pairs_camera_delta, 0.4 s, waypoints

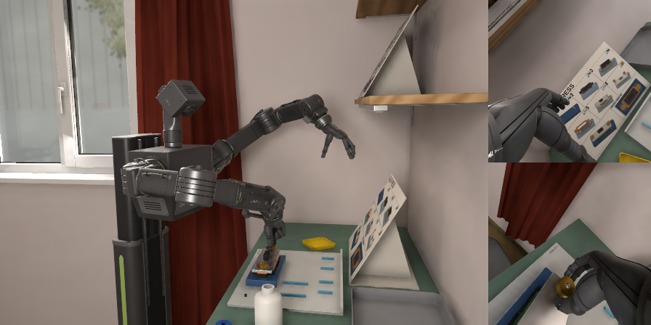R 88 273 1395, 2 99 14, 18 -14 97, 34, tips 13 16 104, 20 62 105, 5 62 105, -8 34 55, -18 33 50. L 327 -24 1500, 2 99 13, -89 -4 45, 81, tips 13 10 103, 18 -89 104, 3 -90 105, -11 -90 102, -24 -88 86. Base. Camera 527, -2 -99 -13

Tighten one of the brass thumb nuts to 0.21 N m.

R: position x=+0 y=+0 z=+0 grip=-23 thumb thumb_x=+1 thumb_y=+15 thumb_z=-3 index index_x=-1 index_y=-10 index_z=-2 middle middle_x=+0 middle_y=-10 middle_z=-3 ring ring_x=+0 ring_y=+0 ring_z=-1 little little_x=+0 little_y=+0 little_z=+0 | L: position x=+0 y=+0 z=+0 | base forward=+0 left=+0 turn_left=+0.0
